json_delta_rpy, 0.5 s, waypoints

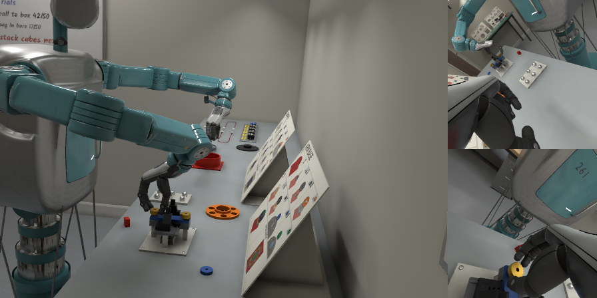R 397 -143 87, 0 1 -100, -91 42 1, 26, tips 14 27 124, 24 67 125, 6 68 125. L 469 397 145, 0 0 -100, 18 98 0, 20, tips 17 -22 106, 17 -72 107, 6 -43 74. Base. Camera 669 -1210 533, -9 97 -24, 99 11 7

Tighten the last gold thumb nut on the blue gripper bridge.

{"right": {"position": {"x": 0.5, "y": 0.8, "z": -0.7}, "rotation": {"roll": -0.7, "pitch": -0.3, "yaw": 66.1}, "grip": 0.29, "thumb": {"thumb_x": 1.0, "thumb_y": -1.4, "thumb_z": 0.0}, "index": {"index_x": 0.0, "index_y": 0.8, "index_z": 0.5}, "middle": {"middle_x": 0.0, "middle_y": 0.8, "middle_z": 0.0}}, "left": {"position": {"x": 0.1, "y": 0.0, "z": 0.6}, "thumb": {"thumb_x": 0.0, "thumb_y": 0.5, "thumb_z": 0.0}, "index": {"index_x": -0.2, "index_y": -0.3, "index_z": -0.2}, "middle": {"middle_x": 0.0, "middle_y": 0.0, "middle_z": 0.1}}}
